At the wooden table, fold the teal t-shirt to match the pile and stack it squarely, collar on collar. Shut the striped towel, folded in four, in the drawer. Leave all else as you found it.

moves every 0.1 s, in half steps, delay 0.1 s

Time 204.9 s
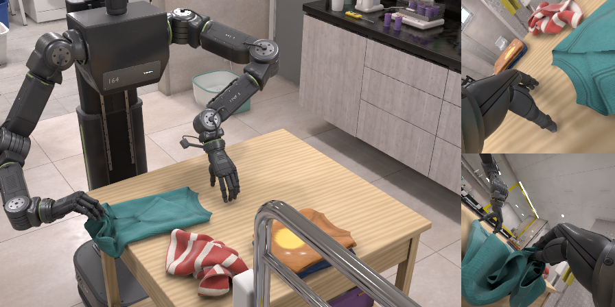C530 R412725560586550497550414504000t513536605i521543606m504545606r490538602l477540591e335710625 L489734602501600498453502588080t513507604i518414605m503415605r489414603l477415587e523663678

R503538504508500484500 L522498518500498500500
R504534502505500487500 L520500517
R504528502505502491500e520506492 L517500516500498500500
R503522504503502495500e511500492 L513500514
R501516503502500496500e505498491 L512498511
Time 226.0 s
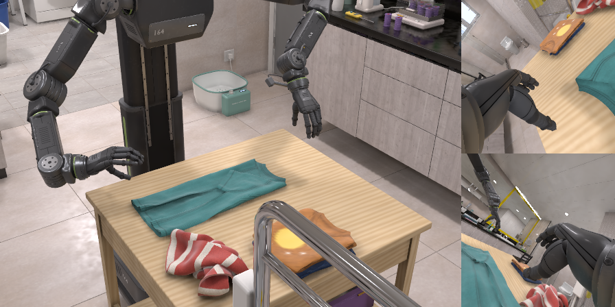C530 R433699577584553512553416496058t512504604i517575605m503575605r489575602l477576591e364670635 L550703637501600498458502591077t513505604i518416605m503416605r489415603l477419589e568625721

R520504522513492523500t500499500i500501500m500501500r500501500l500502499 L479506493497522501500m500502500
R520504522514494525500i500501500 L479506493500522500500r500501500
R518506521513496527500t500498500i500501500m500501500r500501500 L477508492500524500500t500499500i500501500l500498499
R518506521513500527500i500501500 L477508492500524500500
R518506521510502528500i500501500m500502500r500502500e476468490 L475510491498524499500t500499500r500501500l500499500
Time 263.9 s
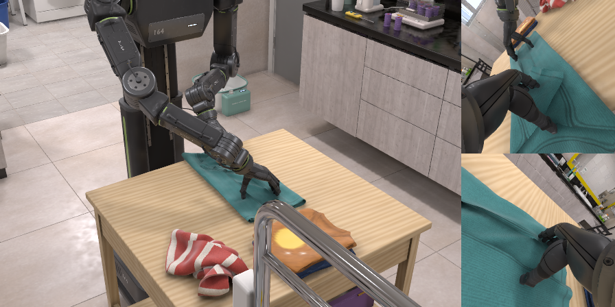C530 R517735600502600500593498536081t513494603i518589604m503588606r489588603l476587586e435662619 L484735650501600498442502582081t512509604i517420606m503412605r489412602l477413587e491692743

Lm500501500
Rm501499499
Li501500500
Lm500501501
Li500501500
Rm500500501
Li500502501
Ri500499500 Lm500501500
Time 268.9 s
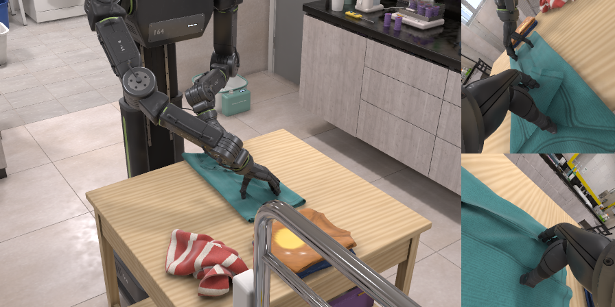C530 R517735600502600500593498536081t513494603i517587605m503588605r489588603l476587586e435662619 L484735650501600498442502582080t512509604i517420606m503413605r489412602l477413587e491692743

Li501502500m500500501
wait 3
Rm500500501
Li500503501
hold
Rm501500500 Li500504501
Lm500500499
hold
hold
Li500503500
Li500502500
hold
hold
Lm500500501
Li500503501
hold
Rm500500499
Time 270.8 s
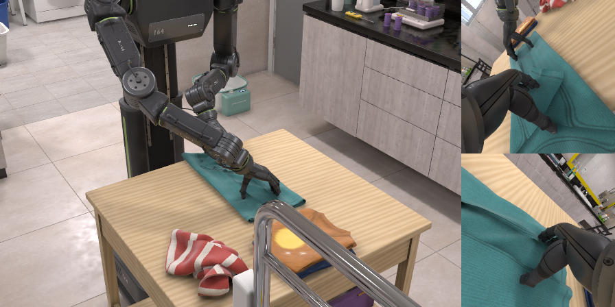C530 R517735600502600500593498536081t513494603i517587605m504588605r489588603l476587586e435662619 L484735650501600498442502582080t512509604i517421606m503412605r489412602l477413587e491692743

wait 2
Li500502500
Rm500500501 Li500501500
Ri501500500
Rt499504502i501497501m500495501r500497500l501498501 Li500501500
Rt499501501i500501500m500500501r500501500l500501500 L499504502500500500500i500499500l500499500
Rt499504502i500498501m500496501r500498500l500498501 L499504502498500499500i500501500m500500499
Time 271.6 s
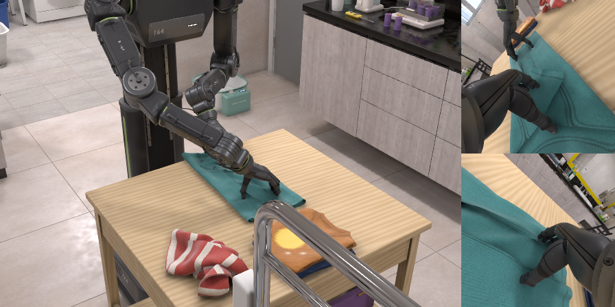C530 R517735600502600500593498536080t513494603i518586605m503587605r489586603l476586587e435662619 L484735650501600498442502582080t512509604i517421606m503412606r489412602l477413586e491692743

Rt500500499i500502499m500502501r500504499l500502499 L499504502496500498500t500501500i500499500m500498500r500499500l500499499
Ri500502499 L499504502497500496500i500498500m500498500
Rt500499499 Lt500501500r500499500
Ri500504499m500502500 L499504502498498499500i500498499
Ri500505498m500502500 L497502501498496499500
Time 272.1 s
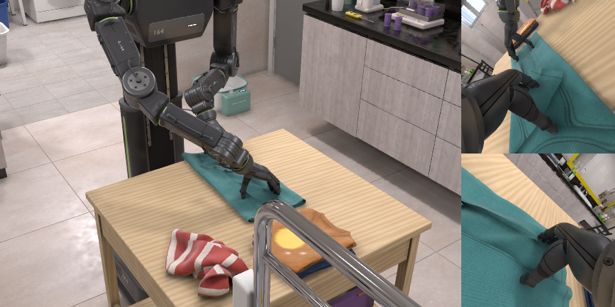C530 R517735600502600500593498536081t513494603i518586605m503588606r489590602l476588586e435662619 L484735650503600496442505581081t512510603i517419607m503410605r489410602l477415587e491692744

Rm500503499 L496502500500492500500i501497499
Ri500502499 L494502499500486500500
R496502503 L494502499500484500500
R495502504 L493502501500482500500
R495502506499498502500 L492500503502484501500
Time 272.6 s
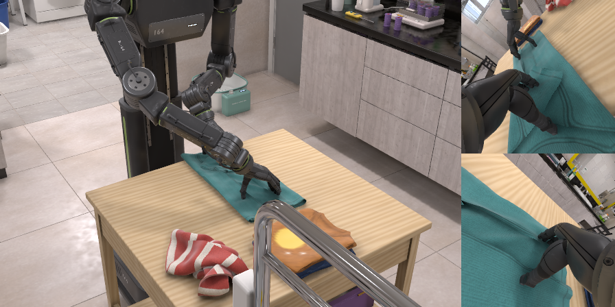C530 R517735600502600500593498536081t513494603i518587605m503590605r489590602l476588586e435662619 L483735650503600495436506577081t512510603i518416606m503410605r489410602l477415587e488692743

R494502508t501500500 L491500504502486501500
R493502510500496500500i500503499 L492502507i500501500m500501500
R492502511i501504499 L491502509500494500500
R492502511502496501500m500500501 L493502510i499502500m500502500
R491502513 L492500511
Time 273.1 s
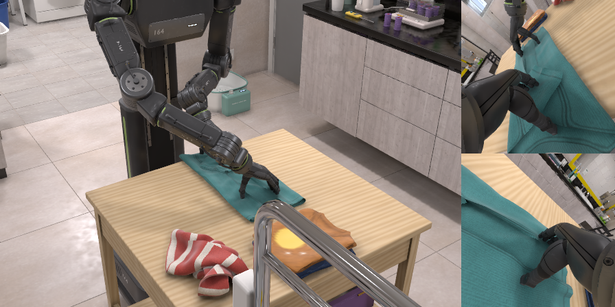C530 R516735601502600500593498538081t512494603i518590604m503591605r489590602l476588586e433662619 L482735650504600496431505572081t512510603i518416605m504409605r489410602l477415587e484692743

R491502513t502500500i500499500m501499501 L492500511i499502501m500502500
R490502515500498500500 L491500513i500503501
R491502513m501498500 L491502513i500504501
R491502513m501497500e490498493 L493502512m500502501
R492502511e492498494 L494502511
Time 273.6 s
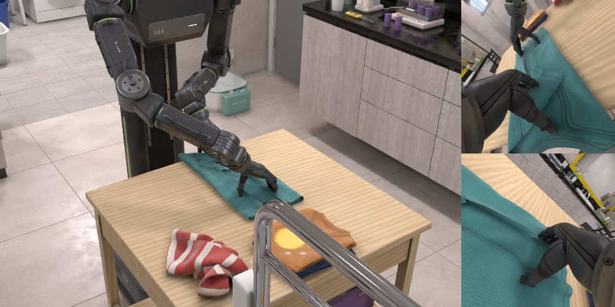C530 R514735603502600500592498539081t513494603i518589604m503591605r489590602l476588586e431663618 L480735653504600496430506572081t512510603i517418606m504410605r489410602l477415587e483691745

hold
hold
Rm501498501 L498500504
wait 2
Rt502499500
hold
Li500503501
Lm499501500
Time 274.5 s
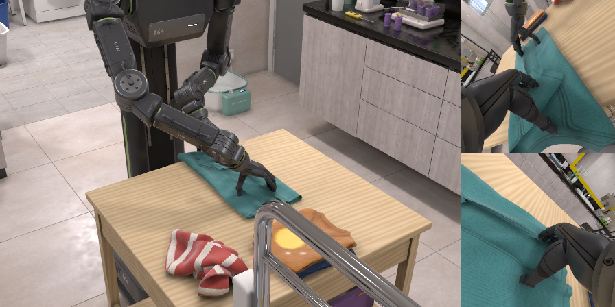C530 R514735604502600500592498539081t514493603i518589604m503590605r489590602l476588586e429663617 L479735654504600496431506572081t512510603i517418606m504411605r489410602l477415587e483691746

hold
Rt501500500m501497500
Li501502500
Li501501500
R498502504
hold
Li500501500
Rm500499501
Lm501500500
Li500501500
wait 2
Li500502501
hold
Li500503501m500500501
hold
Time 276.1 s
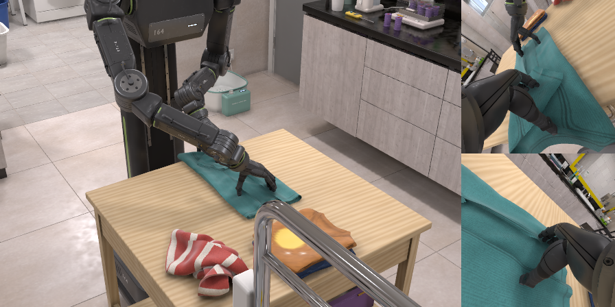C530 R514735604502600500592498539081t514493603i518589604m503589605r489590602l476588586e429663617 L479735654504600496430506572081t512510603i517419606m504411606r489410602l477414587e483691746

Li500502500
Li500501500m499500500
Rm500499500
hold
Li500501500m500500499
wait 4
Rm500500501
Li500502501
Lm500500501
hold
Li500502500
Li500501500
hold
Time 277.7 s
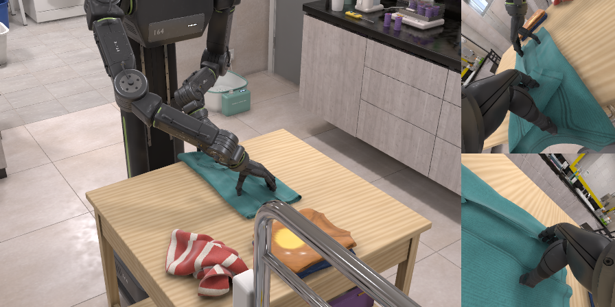C530 R514735604502600500592498539081t514493603i518589604m503589606r489590602l476588586e429663617 L479735654504600496431506572081t512510603i517419606m503410606r489410602l477413586e483691746

hold
Rm500500499 Li501500500
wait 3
Lm500500499
Rm500500501
hold
Rt501500500 Li499500500
hold
Rt501500500
Rt501500500m501500500 Lm500501501
Rt501500500
Rt501500500 Li501500500
Rt500500501
Rt500500501
Rt500501500
Rm500499501
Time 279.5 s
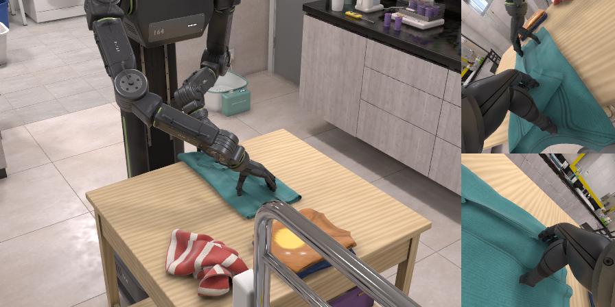C530 R514735604502600500592498539081t514494603i518589604m504590605r489590602l476588586e429663617 L479735654504600496430506572081t512510603i518418606m503411605r489410602l477413586e483691746

Rt500500499
Rt500501500
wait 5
Rm500499500
hold
Li500501500m499500500
hold
hold
hold
Rt501501500 Li500501500
hold
hold
Li500502501m500501500
hold
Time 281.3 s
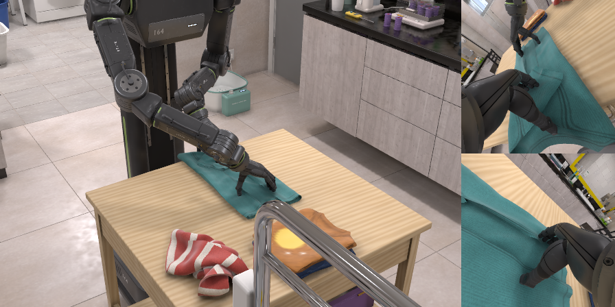C530 R514735604502600501592498539081t514494603i518589604m503590605r489590602l476588586e429663617 L479735654504600496431506572081t512510603i517418606m503410605r489410602l477413586e483691746

Li500503501
hold
Li500502500
hold
Li500501500
Lm501500500
hold
hold
hold
Li500502500
hold
hold
Li500503501
Lm499500500
Li500504501
hold
hold
hold
Lm500499500
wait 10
Li500502501
hold
hold
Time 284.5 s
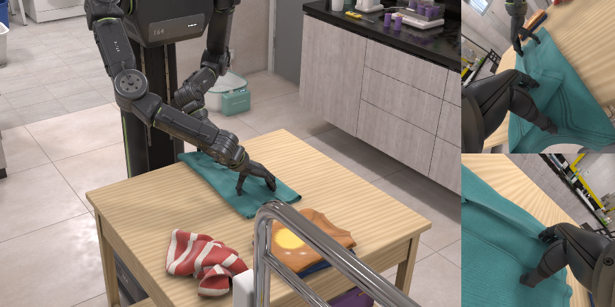C530 R514735604502600500592498539081t514494603i518589604m503590605r489590602l476588586e429663617 L479735654504600496430506572081t512510603i517419606m503410605r489410602l477413586e483691746

Rt500500501 Li501502500m501500501
Li501500500
R498492504 L500496500i501499499
R498482504 L499488502
R499470502t500500499m501499500 L499478502i500499499
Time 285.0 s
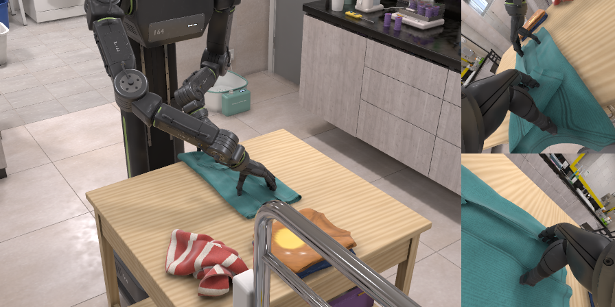C530 R514734604502600501592498539081t513494603i518589604m503589605r489590602l476588586e429662617 L480735654504600496430506572081t512510603i518419606m504410606r489410602l477413586e483691746

R497462501t500498500 L499472502i500498500m499500499e487498502
R495458502t499496500m500501500 L499468502i500494499e479496505
R492456507500504500500t499500502i500497502m499498500r500496500l500498501 L501468503i500494499e475496505
R484456510501510498500t500499500i500499501m499500500r500499500l500499500 L504466505498504499500e479494509
R477454513502516496500i500499501m500499500r500499500l500499500 L511466506497508496500i500501500r500502500l499500500e486496513
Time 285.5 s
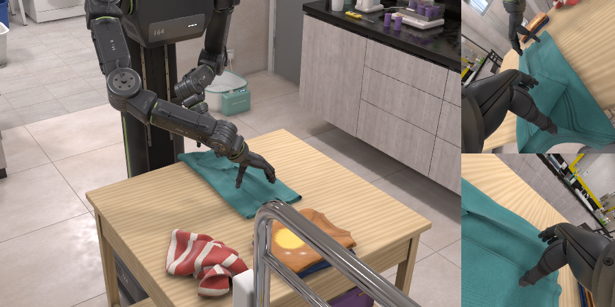C530 R513727604502600500593498538081t513491604i518588604m503588605r489588602l476587586e425660614 L480729654503600496431505572081t512510603i518412605m503411605r489410602l477413586e480691746

R467454516504524493500 L519464508496512495500t500499500i500501500m500502500
R458456523503530490500t500502501i500498501m500498500r500498500l500500501 L527464509496516495500t500498500i500501500m500503500r500502500l500501500
R448456529504534488500t500506502i500496501m500499500l500499501 L535464511494520495500t500494502i500502501m500504500r500501500
R441458535504538488500t500502501i500497501m500498500r500497500l500498501 L540464514492524494500t500497501r500502500l500501500
R436460536503542486500t500505501i500498500l500498501 L545466517490526493500m500502500r500502500
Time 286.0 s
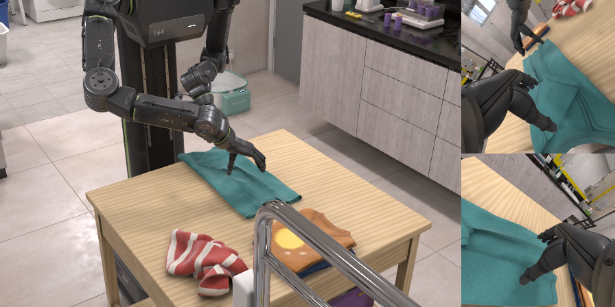C530 R506718608507600501598493520078t513494605i518584606m503587605r489587602l476586587e411658609 L484722655505600493438509578080t512507604i518414605m503414605r490413602l477417588e482690750

R432464539503544486500t500514502i500495501m500495500r500498500l500498501 L550466517488528493500t500498500i500502500m500503500r500502500l499499500
R433468537501542485500t500500499i500500499m500497500l500500501 L550468517488528493500t500496501i499500500m500501500r500503500
R434472535499540484500t500506501i500501500m500498500r500498500l500498501 L550468517486526493500t500487502i499504501m500504501r500503500l500499500
R434476531499536484500t500494498i500508498m500499500l500502499 L546470515486524493500t500499499i500502499m500502500
R433480528498534486500t500497499i500504498m500498500r500498500l500499501 L544470516488522493500t500493501i500504501m500503500r500502500l500501501
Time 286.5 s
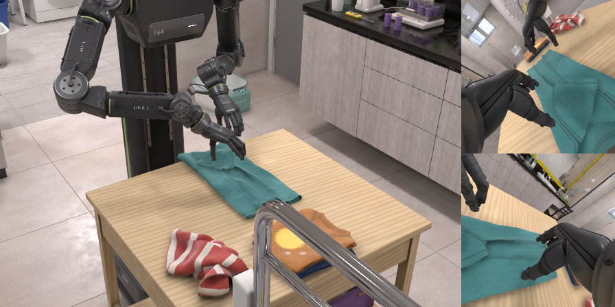C530 R493712615517599498598483492067t513501606i518579607m503583605r489584602l477582589e391661612 L494716658508598483455518587068t513498606i517418606m503418606r490417602l477417589e496688758

R434482526498532486500i500502499 L542472515488520493500t500505499i500497499m500501500
R435484525496532486500t500499500i500501499m500498500r500498500l500498501 L540474514487520495500t500503499i500500499r500502500l500501500
R435486525496530486500 L538478513487518495500t500495500i500503500m500502500
R436488523495528488500t500501500i500503498r500498500l500498501 L536480512487516495500t500502499i500499499l500499500
R439492522495526488500t500503500i500506498 L535482511488514496500t500501500i501500500m500501500r500501500l500500501
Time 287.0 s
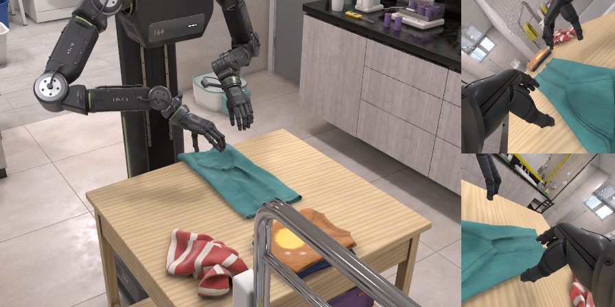C530 R480708619526596492592473471069t513498605i517579607m503580605r489581602l476582589e374665622 L502710660509596474468528591065t513498605i517420606m503420605r490419602l477419589e510683765

R442494519495524488500t500514501i500501500m500496500 L531484510488512496500t500494500i500504500m500502500r500501500e556466523
R448496518494520490500t500501500i500503499m500499500 L529486509490512497500t500501500i500502500m500501500l500499500e551466520
R451498515496518491500i500502499r500499501 L526488507490510497500t500498500m500501500r500501500l499500500e543468518
R459498514495516493500i500503499m500501500 L523490508492508498500t500504499i500499500e532472517
R464500513497514494500r500499500 L519492508492508498500l500501500
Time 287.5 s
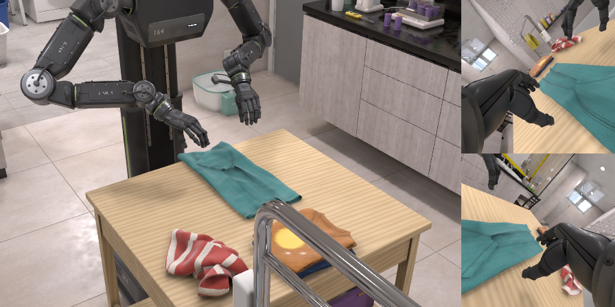C530 R471707622531594485585466460064t513503605i517579607m503579605r489580602l476580590e362666632 L508708661509594467476534591064t512498605i518421606m503422605r490420602l477419589e521676769

R477500510
hold
Rt500507500m500498500
Rt500499500i500506499m500499500
Rt500498500i500503499m500501500
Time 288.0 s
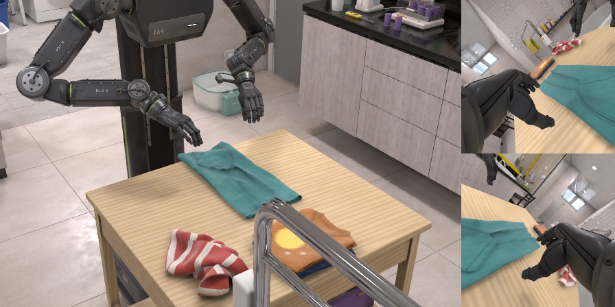C530 R466707624533593482581463455063t513503605i517580607m503578605r489579602l476580590e358666637 L510707662508593463479538590066t512500604i518421606m503422605r490421602l477420589e524673771

Ri500502499m500501500
Ri500499499
Ri500498499
Ri500497500
Rt500509501i500497501m500497500 L500500500
Rt501522500i500491502m500494500
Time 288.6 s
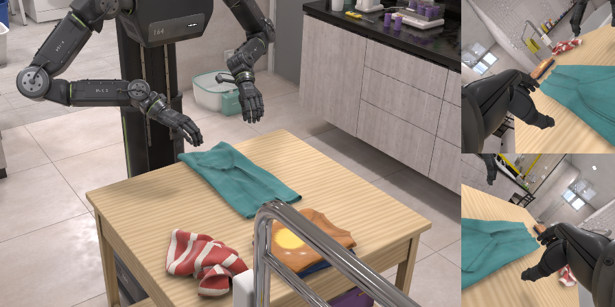C530 R466707624533593482581463455067t513500605i517580605m503579605r489579602l476580590e358666637 L510707662508593463479538590066t512500604i518421606m503422605r490421602l477420589e524673771

Rt500501500i500499500m500499500
Rt500505500i500495500m500499500
Rt499487499i500504499m500504500
hold
hold
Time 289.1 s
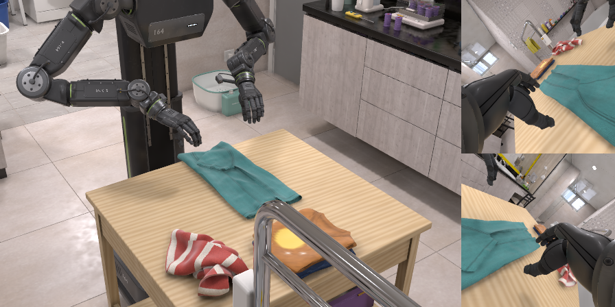C530 R466707624533593482581463455054t513509606i517575606m503576605r489579602l476580590e358666637 L510707662508593463479538590066t512500604i518421606m503422605r490421602l477420589e524673771

B496500500
B485500500
B471500501
B458501501
B448501501
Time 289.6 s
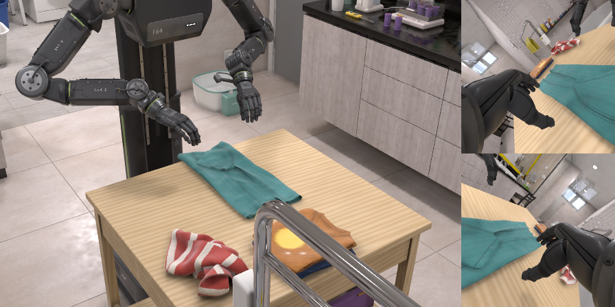C530 R464707628532593483582463455066t512500605i517578606m503579605r489579602l476580590e354666643 L508707666508593464479537590066t512500604i518421606m503422605r490421602l477420589e520673777

L496498507 B445501501
B447501502
B454501502
B466501501
R503502495 B481501500
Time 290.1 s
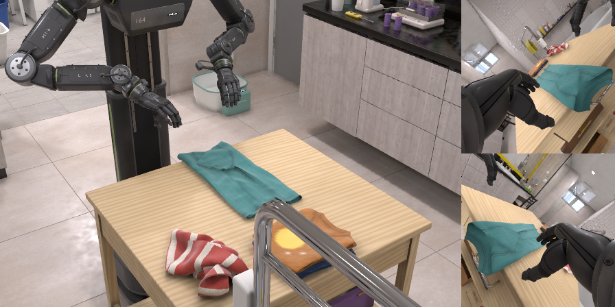C530 R448706654533593482582462456066t512500605i517578606m503579605r489579602l476580590e340666666 L492707692509593463479538590066t512500604i518421606m503422605r490421602l477420589e505673801

hold
hold
hold
hold
hold
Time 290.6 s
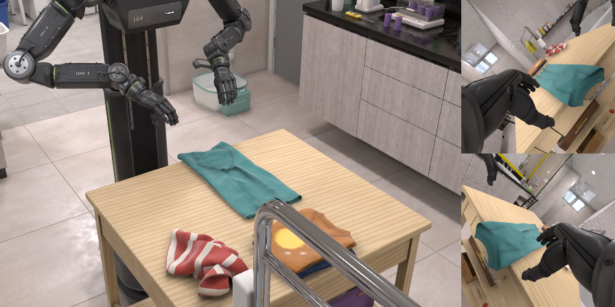C530 R446707657533593483582463456066t512500605i517578606m503579605r489579602l476580590e338666670 L490707695508593464478537590066t512500604i518421606m503422605r490421602l477420589e503673805

hold
R499508502e500508500 L499508502e500508500
R501524498e500524500 L501524498e500524500
R500544500e501542503 L500544500e497540501
R500558500e501554503 L499558502e497552501
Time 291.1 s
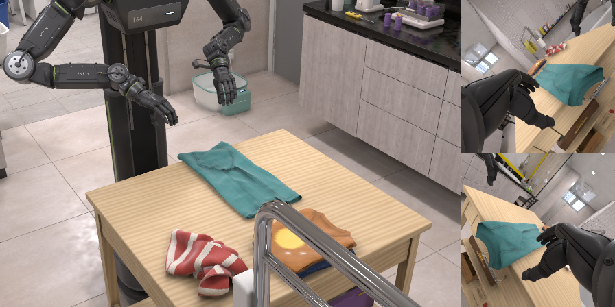C530 R446708657533593482582463456066t512500605i517578606m503579605r489579602l476580590e338667670 L490708695508593463478538590066t512500604i518421606m503422605r490421602l477420589e503675805

R499564502e500560504 L499564502e496558500
R499562502e501560503 L499562502e497558501
R499550502e499554497 L499550502e503556499
Re498540495 L499532502e505542498
R499514502
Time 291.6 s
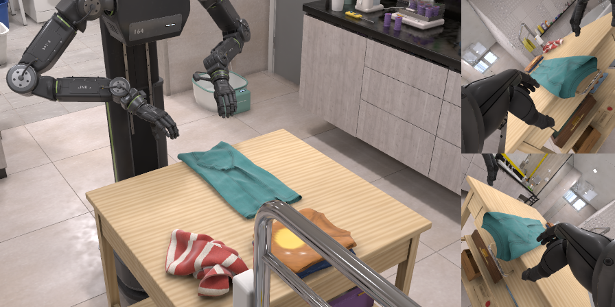C530 R446720657533593482582463456066t512500605i517578606m503579605r489579602l476580590e338678670 L490720695508593463478538590066t512500604i518421606m503422605r490421602l477420589e502685805

hold
R499502502
hold
hold
R497502505497500496500l500499500 L498502504496502500500i500501500l500500501
R493506510496498491500t500503500m500499500r500499500 L496506507490502497500t500499500r500501500l500501501
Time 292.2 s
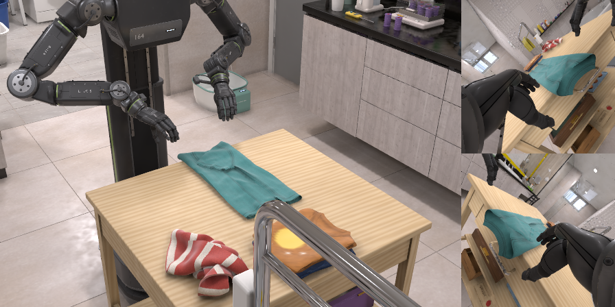C530 R446722657533593482582463456066t512500605i517578606m503579605r489579602l476580590e338681670 L490722695508593463478538590066t512500604i518421606m503422605r490421602l477420589e503688805

R490510515493498487500t501511501i500496501m500497500 L495510509486504497500l501503501
R486514518490498484500t500499500i500501500m500500499 L492514511482506495500t500499500i500501500m500501500r500502500l500501501
R487518520489496478500t500504500i500498500m500498500l500500501 L491516513478508495500t500495501r500501500
R487520520488496476500t500496499i500503499m500499500r500499500l500499501 L492518511473510495500t500498500m500502500r500501500l499500500
R487522520485496472500i500499499m500499500 L492522511469510495500t500496500m500501500r500501500l500501500
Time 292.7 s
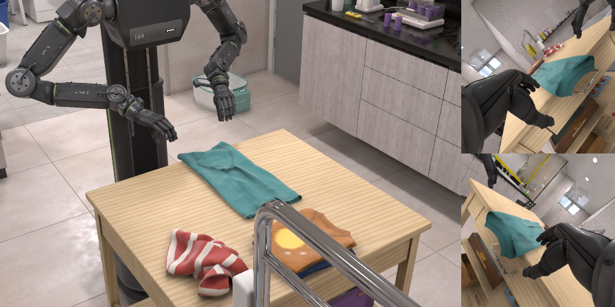C530 R445723659541589479578454459061t513504605i517577606m503577605r489578602l476580590e334682677 L489724696509589454482546587064t513498604i518422606m503422605r490422602l477421590e498687809

R489524517485494469500t500503500i500499500m500498500r500498500 L491526509467512494500t500492500i500503500m500502500
R492528516483494468500t500499500i501500500m500499500 L491530509467512494500t500499500i500499500m500501500r500501500
R489534512484494471500t500502500i500499500l500499500 L490532506467512494500t500503500i500501500r500501500l500500501
R485544510484496474500t500498500 L492534503466512496500
R485548508487496473500 L495536497463512497500t500502500i500502500m500501500r500501500l500501501
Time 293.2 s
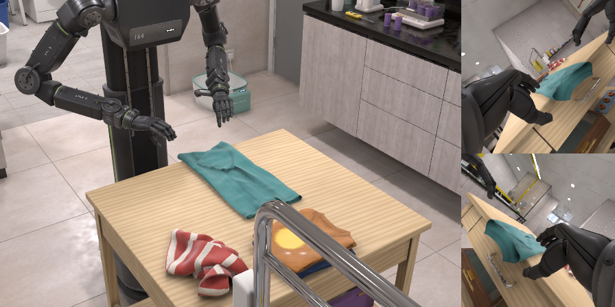C530 R444727662561574472567433468059t513504605i518577606m503575605r489576602l476578591e335691706 L488728697508576435491565575058t513494605i517423606m503424605r490423602l477422590e478690814

R495544504486496470500i500499500l501499501e621534622 L498536487462512498500
R508536497485496468500r500499500l501500500e595528552 L501532476464512499500
R518530491487496468500t500504500i500498500m500499500e571528508 L504530466467512498500t500496500m500501500e487538434
R523528487488496471500t500500499i500499500m500499500e554526483 L507528461469510499500t500500499e516536439
R524526488489498474500t500504500i500498500m500498500e544526471 L510526460471510499500t500501500e532534443
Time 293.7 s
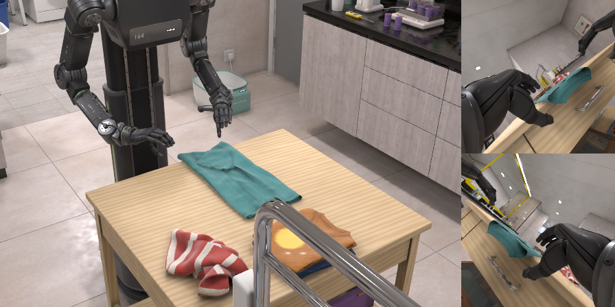C530 R444734662575558468553418477058t513504605i517575605m503575605r489575602l477577591e357698732 L487734694503558418498582558058t513495605i517425606m503425605r490424602l477423591e460697803

R524522488490498477500t500498500i500501500m500501500l500499501e540524467 L509522462475508500500e540530446
R522518489492498480500i500501500m500501500e534520466 L510518464479508500500e537524452
R519516490495498484500t500498500l499500500e526516468 L509516471484506501500m500499500e533520459
R513510493497498489500 L506510480
Rl500501500
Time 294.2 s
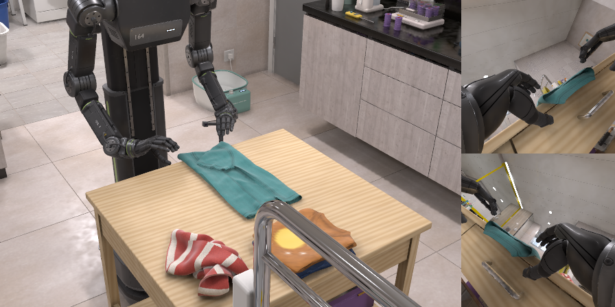C530 R449739660584543466540410484058t513504605i517575605m504575605r489575602l477576591e365703726 L488738686498543410501590543059t512496605i517425606m503426605r490424602l477423591e467703792

hold
R500500500
hold
hold
hold
hold
